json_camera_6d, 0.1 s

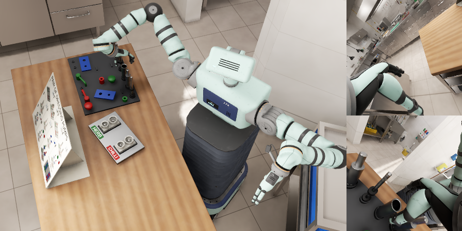R -255 -272 1940, -1 57 82, 93 -30 22, 63, tips 12 1 105, 17 76 105, 4 77 105. L 329 286 1401, -6 59 81, 62 -61 49, 81, tips 13 10 103, 18 -89 104, 3 -90 105. Base. Camera 1544, 6 -59 -81
{"right": {"position": [-0.255, -0.272, 1.940], "rotation": [-0.370, -0.766, 0.526, 0.929, -0.296, 0.223], "gripper": 0.063, "thumb": [0.012, 0.001, 0.105], "index": [0.017, 0.076, 0.105], "middle": [0.004, 0.077, 0.105]}, "left": {"position": [0.329, 0.286, 1.401], "rotation": [-0.784, -0.528, 0.327, 0.618, -0.612, 0.494], "gripper": 0.081, "thumb": [0.013, 0.010, 0.103], "index": [0.018, -0.089, 0.104], "middle": [0.003, -0.090, 0.105]}, "base": [0.000, 0.000, 0.000]}

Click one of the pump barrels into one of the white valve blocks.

{"right": {"position": [-0.255, -0.271, 1.941], "rotation": [-0.370, -0.766, 0.526, 0.929, -0.296, 0.223], "gripper": 0.061, "thumb": [0.012, 0.003, 0.105], "index": [0.017, 0.074, 0.105], "middle": [0.004, 0.075, 0.105]}, "left": {"position": [0.329, 0.286, 1.402], "rotation": [-0.784, -0.528, 0.327, 0.618, -0.612, 0.494], "gripper": 0.081, "thumb": [0.013, 0.010, 0.103], "index": [0.018, -0.089, 0.104], "middle": [0.003, -0.090, 0.105]}, "base": [0.000, 0.000, 0.000]}
